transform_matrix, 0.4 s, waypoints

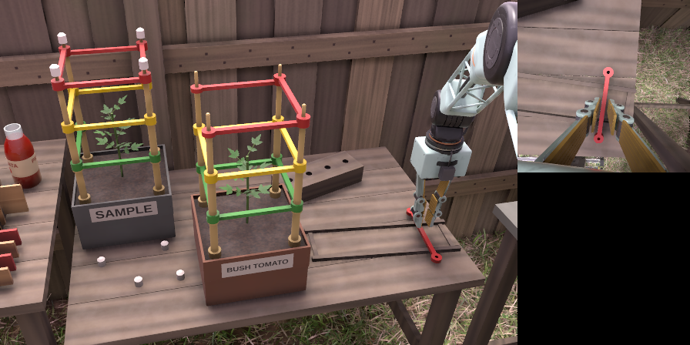R 206 -983 66, 0 0 -100, -90 -43 0, 21. Base. Camera 289 210 1000, 26 -77 -58, -95 -33 1
matrix: 0.429 -0.903 -0.002 0.206 -0.903 -0.429 -0.003 -0.983 0.002 0.003 -1.000 0.066; gripper: 0.021
base: 0.000 0.000 0.000

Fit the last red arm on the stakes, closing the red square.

matrix: 0.429 -0.903 -0.001 0.205 -0.903 -0.429 0.000 -0.983 0.000 0.001 -1.000 0.034
